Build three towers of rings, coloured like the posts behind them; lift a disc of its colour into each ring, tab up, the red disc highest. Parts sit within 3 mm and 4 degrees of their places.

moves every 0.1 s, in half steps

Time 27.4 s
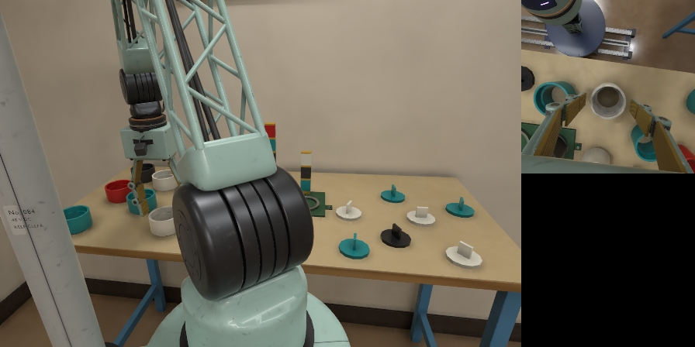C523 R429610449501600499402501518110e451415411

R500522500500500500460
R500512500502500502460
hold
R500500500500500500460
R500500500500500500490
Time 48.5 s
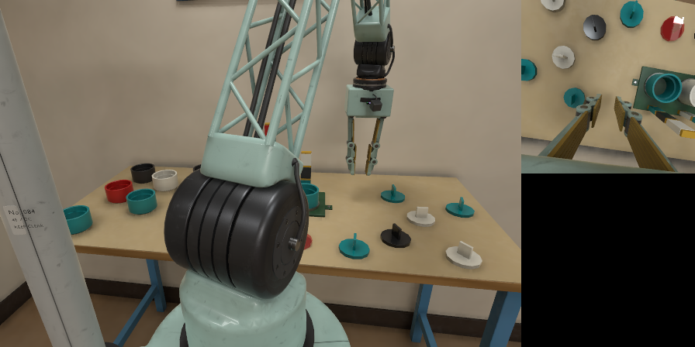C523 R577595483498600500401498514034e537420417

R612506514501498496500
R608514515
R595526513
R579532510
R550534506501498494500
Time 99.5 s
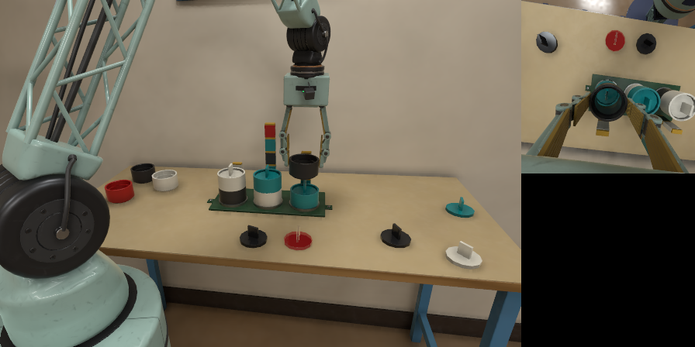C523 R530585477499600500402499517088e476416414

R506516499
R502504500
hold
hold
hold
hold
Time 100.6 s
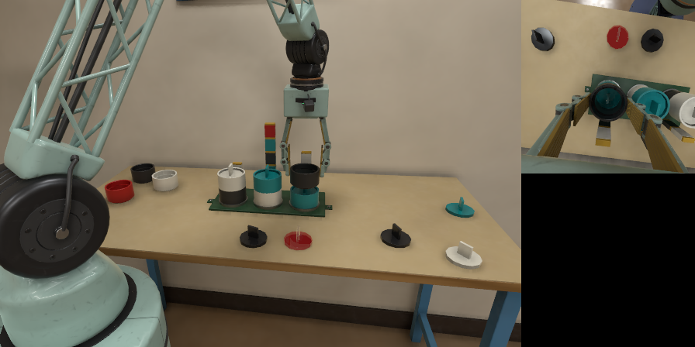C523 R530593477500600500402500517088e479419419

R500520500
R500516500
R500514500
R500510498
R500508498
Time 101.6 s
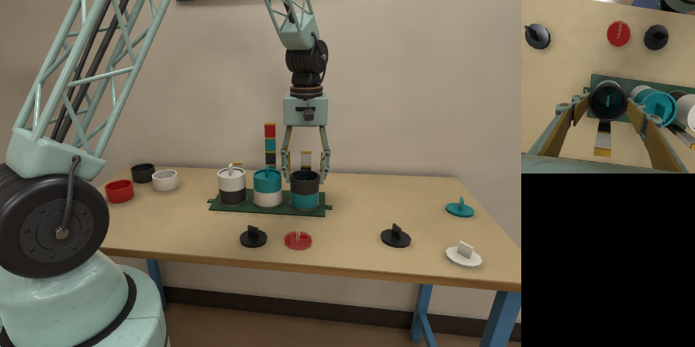C523 R531598477500600500402500517088e482421421

hold
hold
R500484500
R500456500
R493442493500496500500
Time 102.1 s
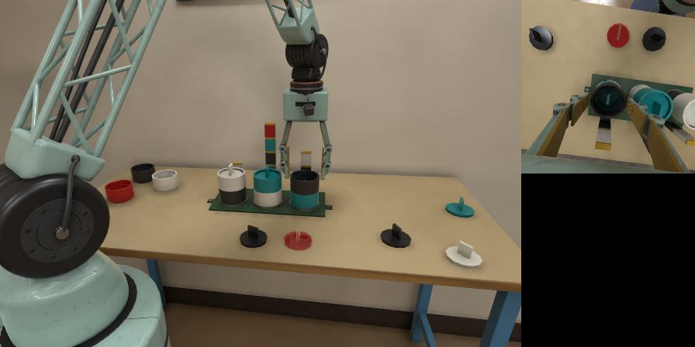C523 R530593476501600500401500517094e480420419

R483448481500488500500
R472464468500480500500
R463478459498470500500
R458490456498464502460
R458500454498462502460
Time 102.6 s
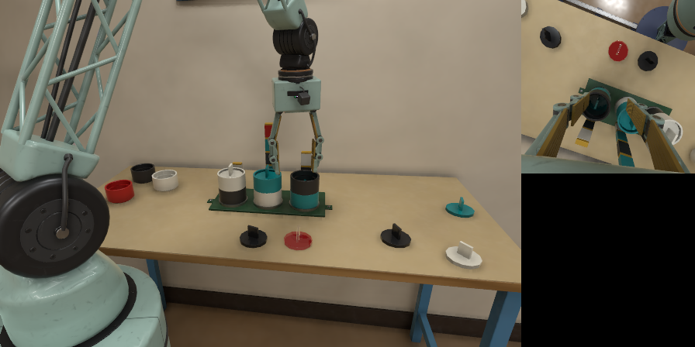C523 R522586467501600501400501492094e471412409

R460506452498462500460
R458510454498462500460
R458512454498462502460
R458514454498462502472
R458514454498464502500
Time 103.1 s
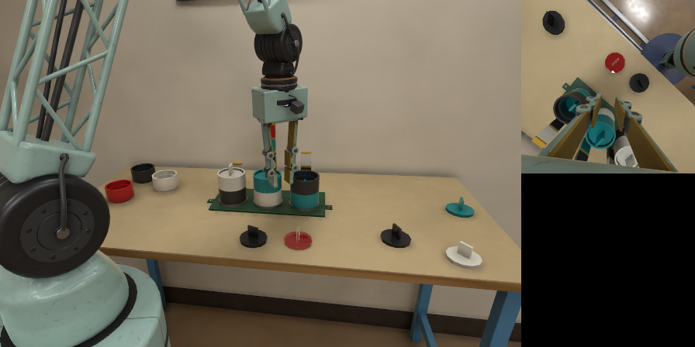C523 R510589454501600501410501456034e466407403

R458510452498464502500
R460514454498462500500
R458516454498462500500
R458520456498464502500
R462524455496464503500
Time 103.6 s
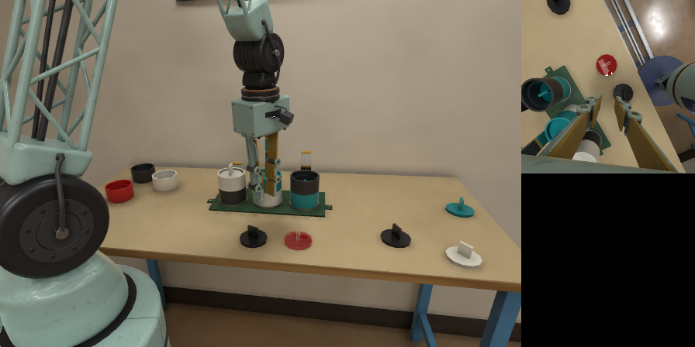C523 R499593441501600501431501428034e462405399

R465532459496464503500
R463536461498464502500
R471536468498472500500
R480530479498484500500
R490522489
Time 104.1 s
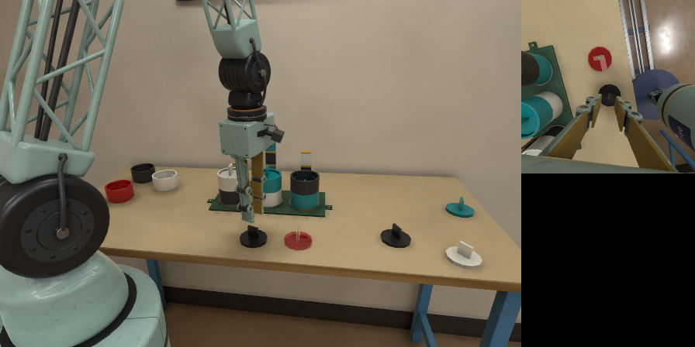C523 R491602433500600500451500413034e464407402

hold
R500502498500500500500
hold
hold
R500510502
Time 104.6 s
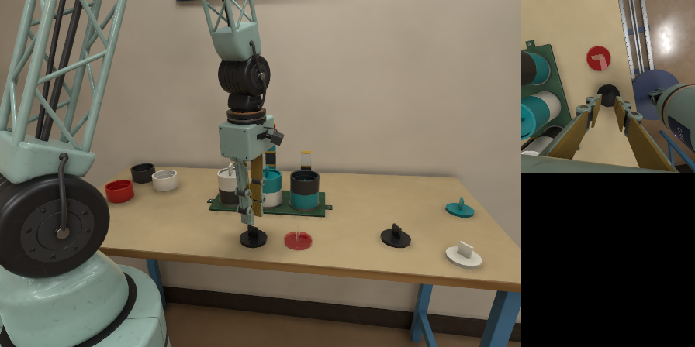C523 R491603433500600500451500413034e465407403

R500522500
R500534500
R500538500
R500538502
R498532500500500500466
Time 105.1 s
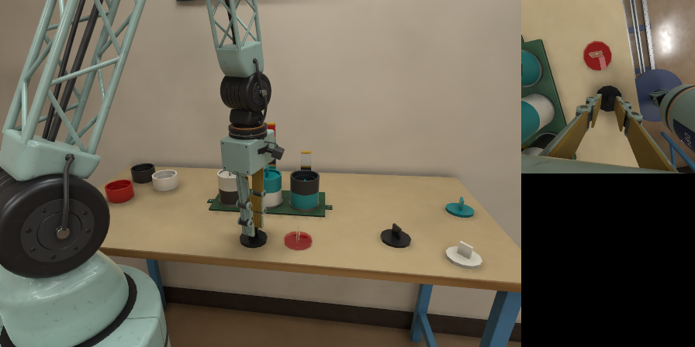C523 R491613433500600500451500413034e472413411

R498522498
R500512500
R500504500
hold
hold
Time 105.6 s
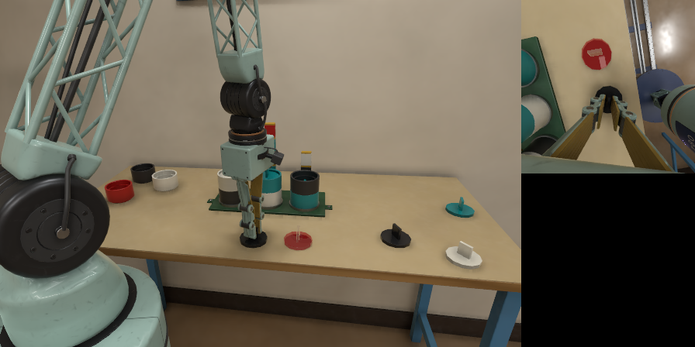C523 R491615433500600500451500413010e475415414

hold
hold
hold
R500486500
R502470502
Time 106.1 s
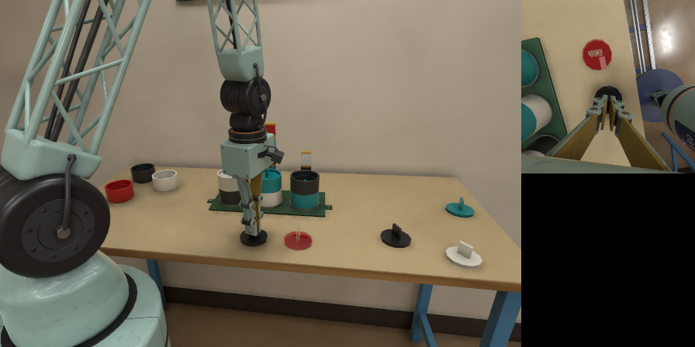C523 R491613433500600500451500413005e474414413

R510454511500508500500
R520450523500516500500
R528448532498526502500
R534454537500534502500
R537458541500538500500
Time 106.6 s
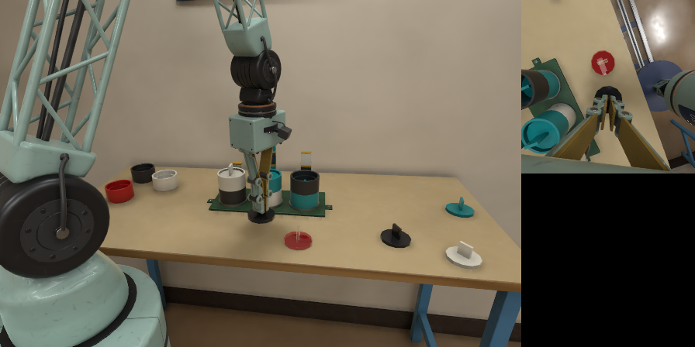C523 R498600440499600500433499426005e466408404

R537460543500538500500
R539462542500538498500
R539462542502538498500
R540462544502538498500
R540464544502538500500
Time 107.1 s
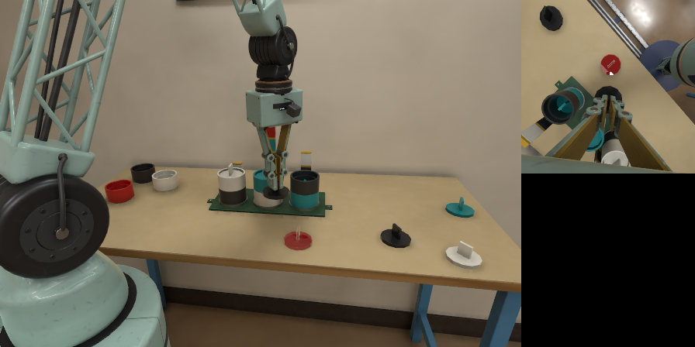C523 R508589452500600500411500455005e465407402

R540468546502538500500
R542468546502538500500
R542468546500538498500
R542472546500538498500
R543478550502538498500
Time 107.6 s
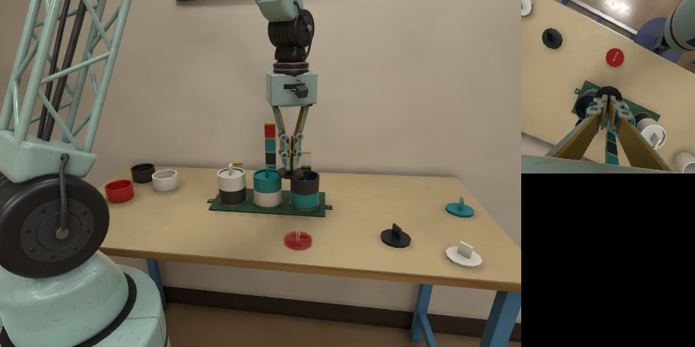C523 R520580465500600499400500490005e467409405

R547484551502536498500
R545498549502534500500
R542512546502532500500
R530522534502522498500
R517524519
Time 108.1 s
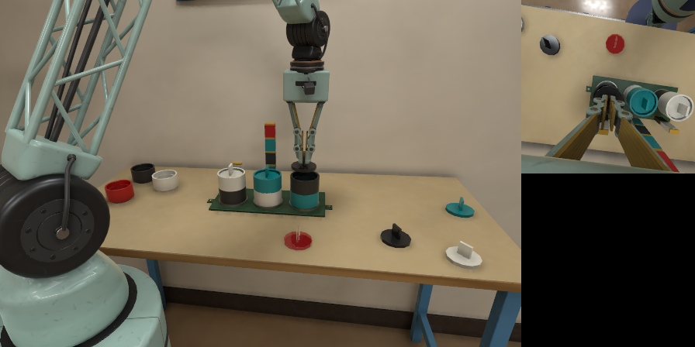C523 R530582476499600498401499517005e475415413

R507516507504502497500
hold
hold
hold
hold
R500508500
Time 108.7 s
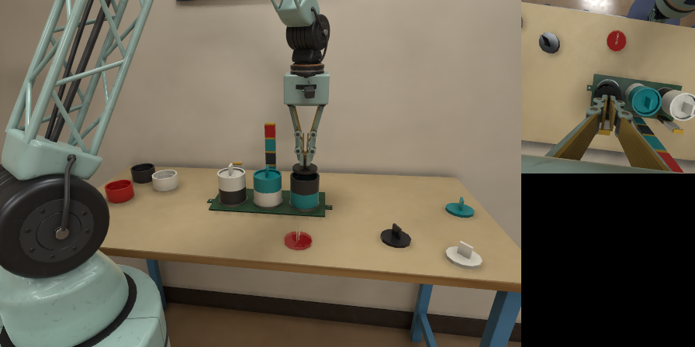C523 R530584477500600500402500517005e476415414

R500518500
R500524498
R500524498
R500524500
R500524500
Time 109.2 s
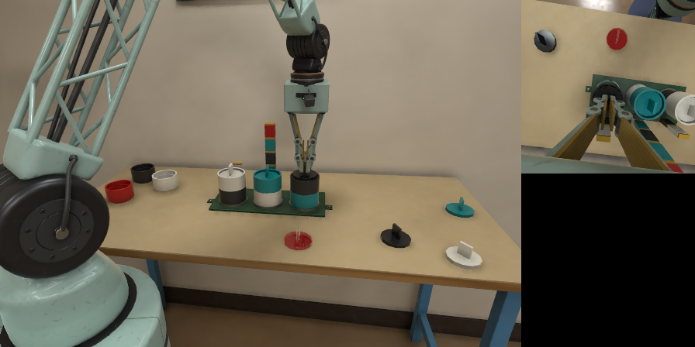C523 R530590476499600500402500517005e478418417

R500518500
R500514500
hold
hold
R500506500500500500516
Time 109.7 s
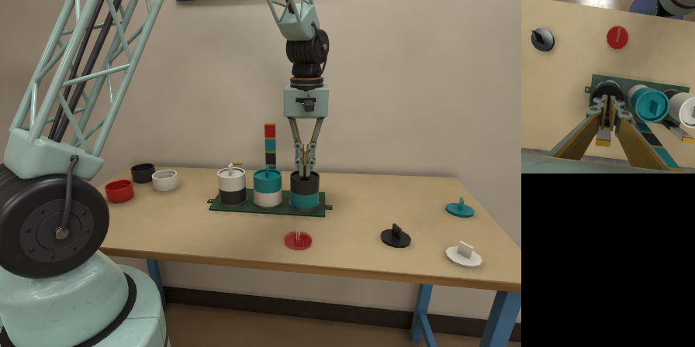C523 R530592476500600500402500517005e479419418

hold
hold
hold
hold
hold
R500484500
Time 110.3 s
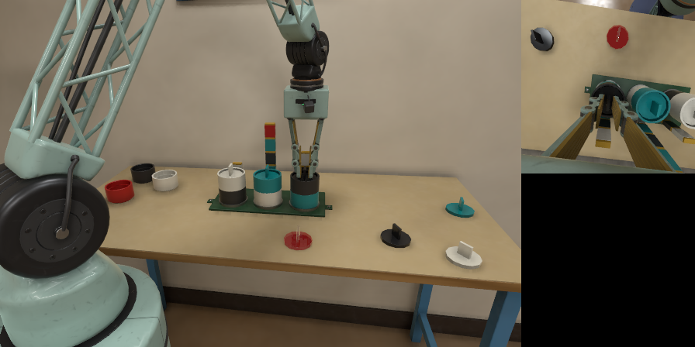C523 R530593476500600500402500517022e480419419

R500456500
R490442502
R473452508
R446468519500500500500
R420474529
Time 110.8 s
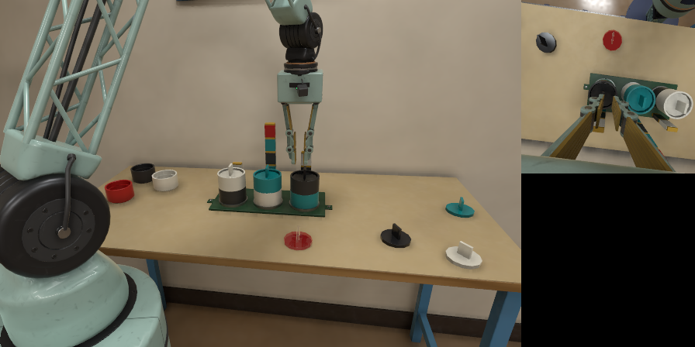C523 R525582478500600500402500518022e471413413

R402478534500500500540
R396486535498500502540
R392494536498500502540
R393500538501500504540
R392506536501500504540
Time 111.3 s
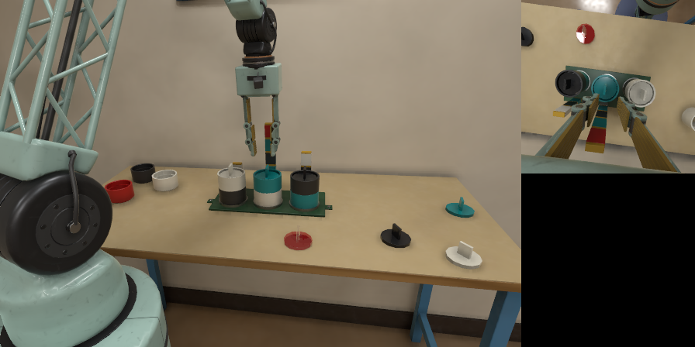C523 R497578488502600499402502518055e455410416

R395512537501500504540
R395516541501498504540
R395518541501498506540
R395520541503500506540
R398518543503500506529
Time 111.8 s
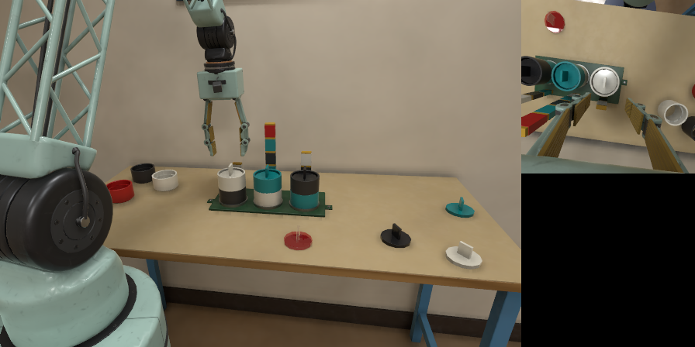C523 R469582499502600499402502518095e443411423

R398514543
R398512547
R397510549
R397506551
R399506551
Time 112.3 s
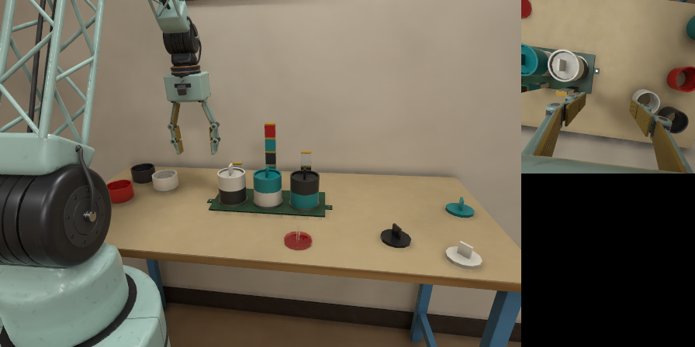C523 R441585511502600499402502517110e430414432

R399506551
R399510551
R399512551
R399518551
R399524549
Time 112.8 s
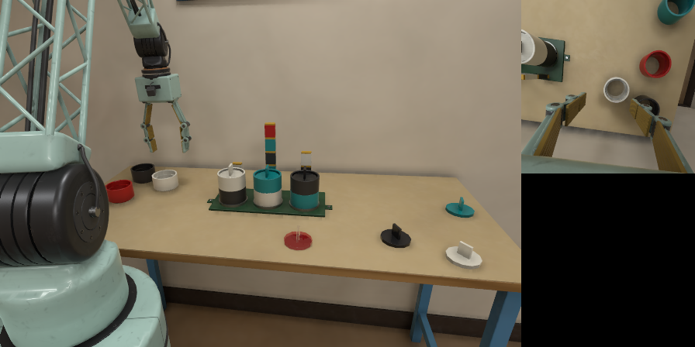C523 R414587525502600499402502517110e416420442

R401528549
R403532548
R408536543
R419538536
R440534528503500504500
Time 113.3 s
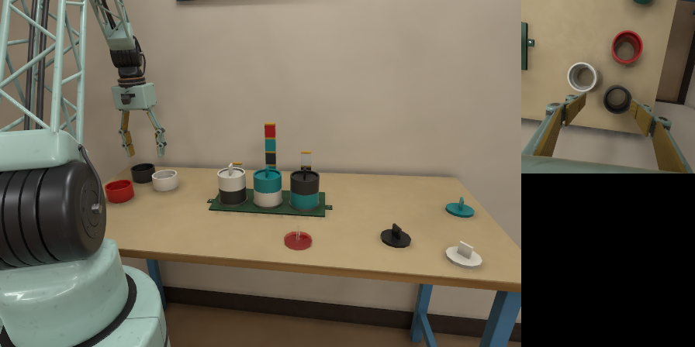C523 R389596537502600499402502517110e402430453

R462530518
R481522509
hold
hold
hold
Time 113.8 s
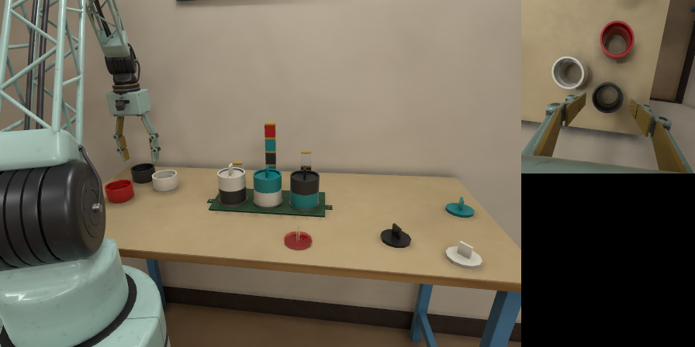C523 R383600539501600500402501518110e399433457

hold
R500510500
R500522500
R500534500
R500538500
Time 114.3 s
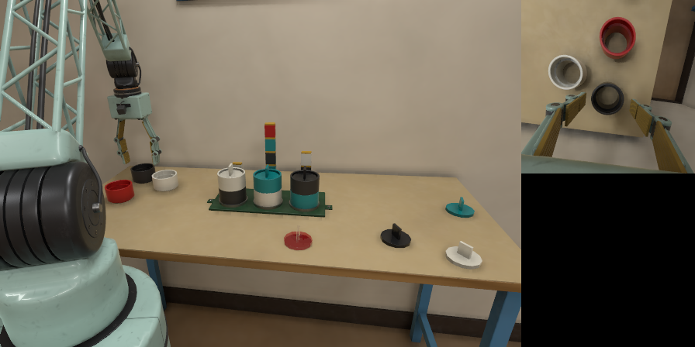C523 R383604539500600500402500517110e399435459

R500538500
R500534500500500500460
R500522500500500500460
R500512502502500500460
R500506500502500500460
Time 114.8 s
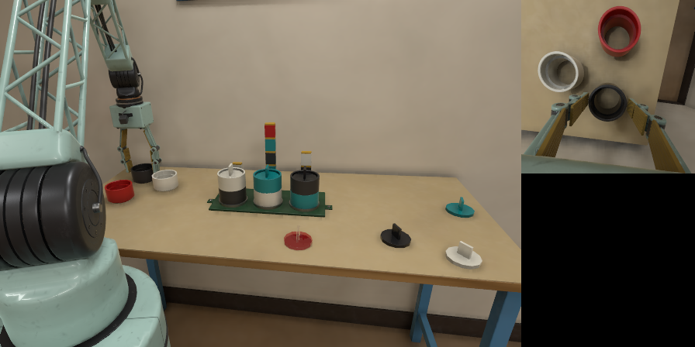C523 R383612539500600500402500518091e398439463

R500502500500500500460
R500500500500500500490
R500500500500500500490
R500500500500500500490
hold
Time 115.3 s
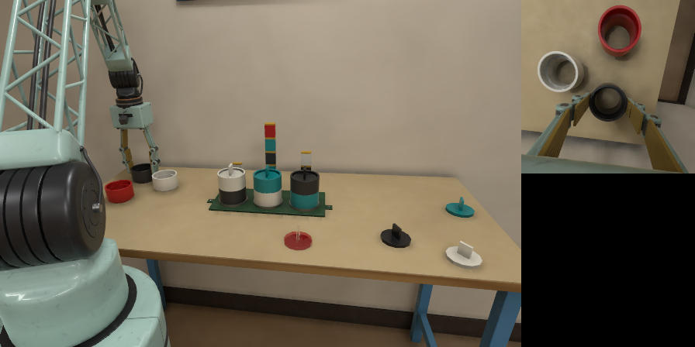C523 R383612539500600500402500518087e398439463

hold
hold
R500486500
R500470500
R508448497
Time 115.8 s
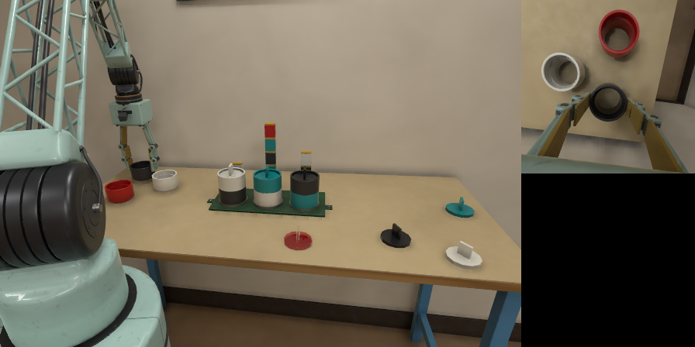C523 R384608539500600500402500518087e398437461

R517436495
R538428484
R559430476
R578438467
R587452462
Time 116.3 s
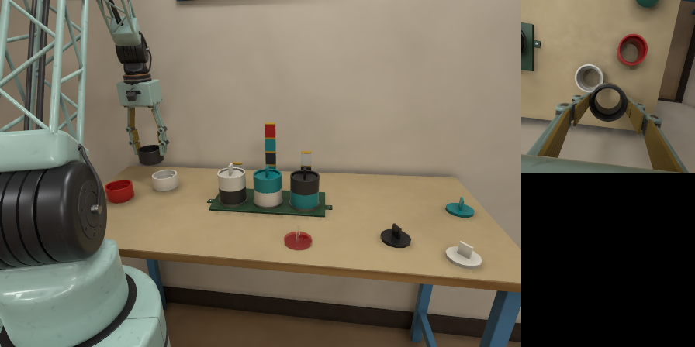C523 R398590533499600501402499517087e407425449

R591464459
R592470457
R594476454
R594478454
R594482452
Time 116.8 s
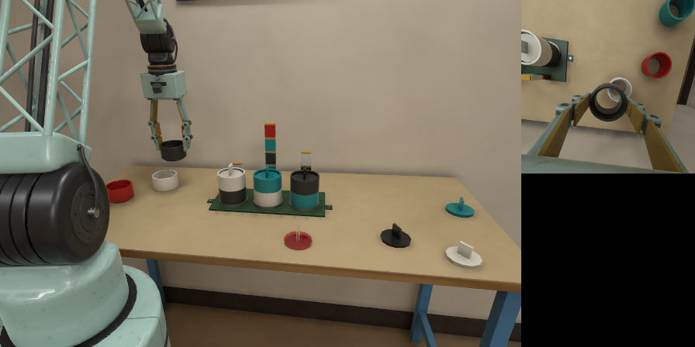C523 R423583521499600501402499517087e421417437

R595482450
R596482452
R594480452
R594478454
R594476454
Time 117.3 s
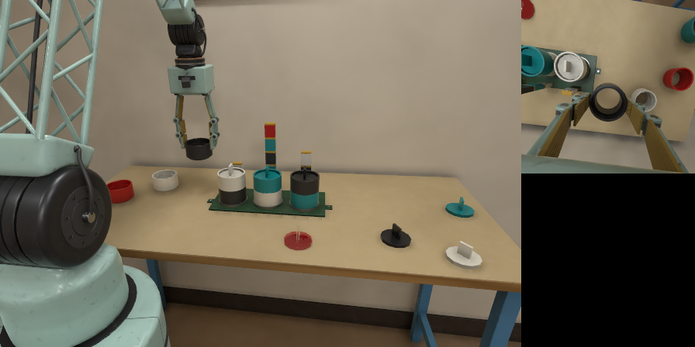C523 R449578508499600501402498517087e433411426

R594474454
R592474455
R592474453
R594476454
R596480454
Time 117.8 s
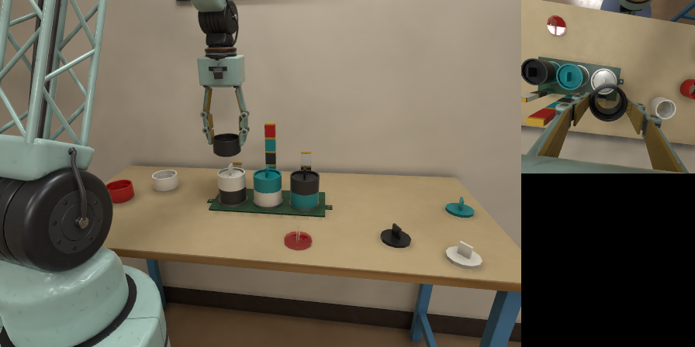C523 R474571496499600501402498517087e443407415

R596486454
R596492454
R594496454
R583506460
R568514469
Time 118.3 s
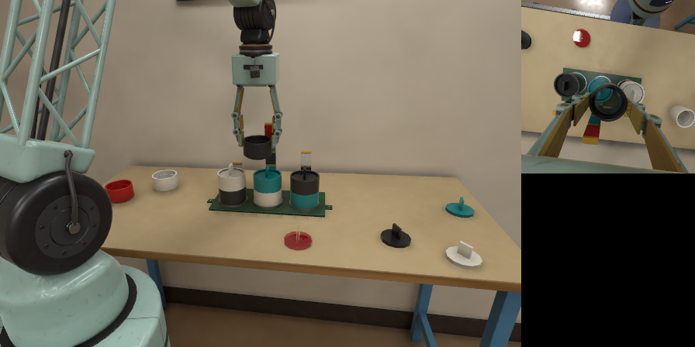C523 R497571484498600501402498517087e454406408

R543522481
R523524490
R508516497
hold
hold
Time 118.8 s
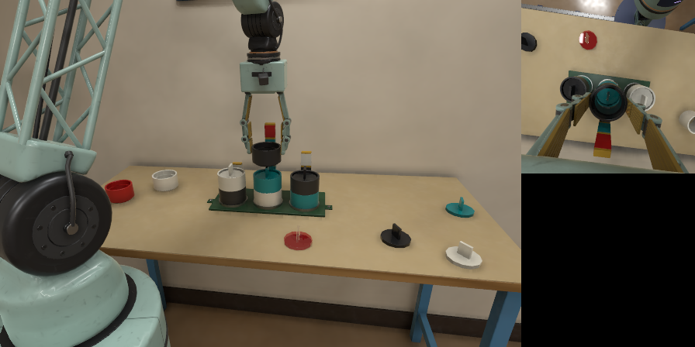C523 R502575481500600500402500518087e457408410

hold
R500510500
R500524500
R500532500
R500530500
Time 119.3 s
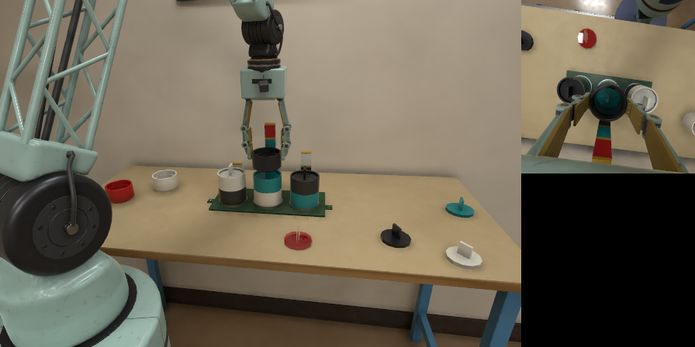C523 R502581481500600500402500518087e459409413

R500524500
R500520500
R500514500
R500512500
R500510498
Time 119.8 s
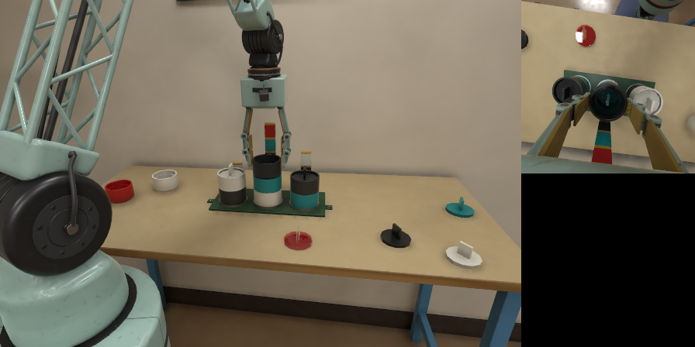C523 R502586481500600500402500518087e461411416

R500510500
R500506500
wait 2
R500504500500500500510
R500504500500500500506
hold
